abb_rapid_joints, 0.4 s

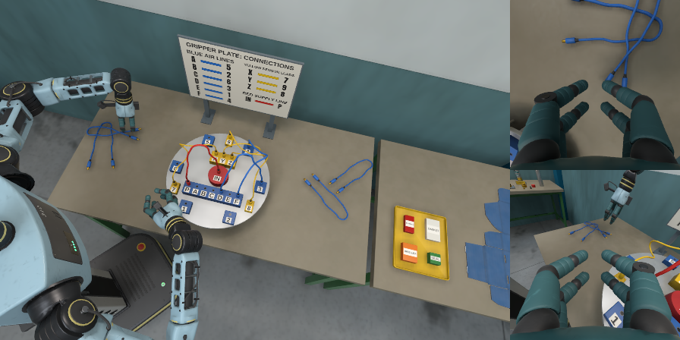R joints 29 52 -42 126 105 -52 35, 366 -8 1013, -3 92 -39, 99 8 11, 17, tips 18 -17 131, 19 17 131, -19 17 131, -19 -17 131. L joints 57 67 -60 93 87 -102 -90, 423 374 912, -26 -7 -96, 37 91 -16, 18, tips 19 17 131, 19 -17 131, -19 -17 131, -19 17 131. Torso joints 705. Base. Camera 390 -414 1939, 30 29 -91, 80 -60 7
T_ROB_R: MoveAbsJ [28.8,51.8,-41.6,125.6,104.5,-52.0,34.6], vmax, fine, tool0;
T_ROB_R: g_MoveTo 17.5;
T_ROB_R: Set_thumb [18.3,-17.0,131.3];
T_ROB_R: Set_index [18.6,16.7,131.1];
T_ROB_R: Set_middle [-18.6,16.7,131.0];
T_ROB_R: Set_ring [-18.6,-16.7,131.3];
T_ROB_L: MoveAbsJ [56.6,67.1,-59.7,92.9,86.9,-101.7,-89.6], vmax, fine, tool0;
T_ROB_L: g_MoveTo 17.9;
T_ROB_L: Set_thumb [18.5,16.9,130.7];
T_ROB_L: Set_index [18.6,-17.2,131.0];
T_ROB_L: Set_middle [-18.6,-17.0,130.9];
T_ROB_L: Set_ring [-18.6,16.5,131.1];
Set_torso [705.4];
Set_base [0.0,0.0,0.0];

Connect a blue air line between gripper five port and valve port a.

T_ROB_R: MoveAbsJ [41.3,46.7,-46.5,125.4,100.0,-63.0,45.6], vmax, fine, tool0;
T_ROB_R: g_MoveTo 17.7;
T_ROB_R: Set_thumb [18.3,-17.3,131.4];
T_ROB_R: Set_index [18.6,17.4,130.7];
T_ROB_R: Set_middle [-18.6,16.8,131.0];
T_ROB_R: Set_ring [-18.6,-17.1,130.6];
T_ROB_L: MoveAbsJ [49.2,82.0,-60.2,105.6,82.6,-83.1,-118.9], vmax, fine, tool0;
T_ROB_L: g_MoveTo 18.1;
T_ROB_L: Set_index [18.6,-18.0,130.6];
T_ROB_L: Set_middle [-18.6,-17.2,130.9];
T_ROB_L: Set_ring [-18.6,17.1,130.9];
Set_base [0.0,0.2,0.0];
